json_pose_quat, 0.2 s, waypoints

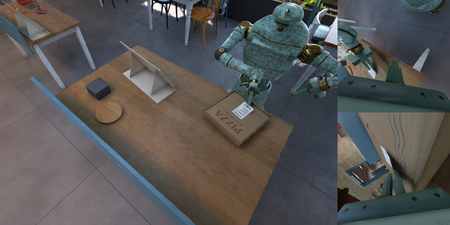R 662 100 79, 87 31 -37, -42 8 -91, 9. L 479 295 148, 14 -56 -81, 0 82 -57, 0. Base. Camera 1530 156 924, -46 -38 -80, -64 77 0
{"right": {"position": [0.662, 0.100, 0.079], "rotation": [0.489, -0.623, 0.547, -0.270], "gripper": 0.009}, "left": {"position": [0.479, 0.295, 0.148], "rotation": [0.068, -0.021, 0.952, -0.297], "gripper": 0.000}, "base": [0.000, 0.000, 0.000]}

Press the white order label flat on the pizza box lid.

{"right": {"position": [0.628, 0.108, 0.094], "rotation": [0.467, -0.632, 0.574, -0.231]}, "left": {"position": [0.480, 0.295, 0.147], "rotation": [0.069, -0.019, 0.951, -0.301]}, "base": [0.000, 0.001, 0.000]}
